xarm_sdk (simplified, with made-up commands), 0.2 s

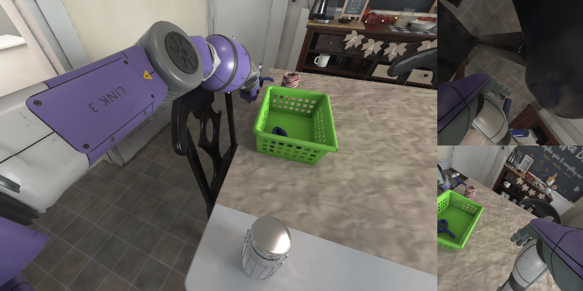R 521 -117 211, 0 0 -100, 100 0 0, 96, tips 15 -12 123, 21 106 124, 4 106 125, -13 107 122. L 905 280 -8, 100 2 -6, 6 -13 99, 96, tips 15 13 123, 24 -106 124, 7 -106 126, -10 -40 66. Camera 251 43 312, 61 38 -70, 52 -85 0
right.set_servo_cartesian([520.5, -117.0, 211.1, 179.8, -0.1, 89.9])
right.set_gripper_position(850)
right.move_thumb(14.9, -12.0, 123.1)
right.move_index(21.1, 105.6, 124.2)
right.move_middle(3.9, 106.3, 125.3)
right.move_ring(-12.6, 106.7, 121.6)
left.set_servo_cartesian([904.5, 280.3, -8.2, 93.3, -7.4, 90.8])
left.set_gripper_position(850)
left.move_thumb(15.3, 12.5, 122.9)
left.move_index(23.7, -106.0, 124.2)
left.move_middle(6.6, -105.9, 125.8)
left.move_ring(-9.9, -40.4, 65.9)

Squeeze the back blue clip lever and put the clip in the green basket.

left.set_servo_cartesian([904.5, 280.4, -8.0, 93.3, -7.4, 90.8])
left.move_thumb(15.2, 10.1, 123.5)
left.move_index(23.6, -105.5, 124.5)
left.move_middle(6.6, -106.0, 125.7)
left.move_ring(-9.9, -40.4, 66.0)
